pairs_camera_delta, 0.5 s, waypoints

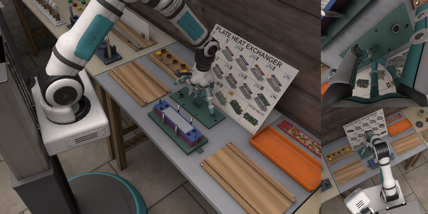R 164 -50 1202, -2 70 71, 78 -44 45, 16, tips 0 -15 144, 110 -36 131, 10 14 144, -9 13 145, -111 -36 131. Base. Camera 886, 2 -70 -71

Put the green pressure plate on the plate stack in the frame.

position x=-1 y=+25 z=+25 grip=+8 thumb thumb_x=+0 thumb_y=-5 thumb_z=+3 index index_x=+2 index_y=+0 index_z=-2 middle middle_x=+2 middle_y=+3 middle_z=+2 ring ring_x=-3 ring_y=+4 ring_z=+2 little little_x=-2 little_y=+0 little_z=-2 | base forward=+0 left=+0 turn_left=+0.0
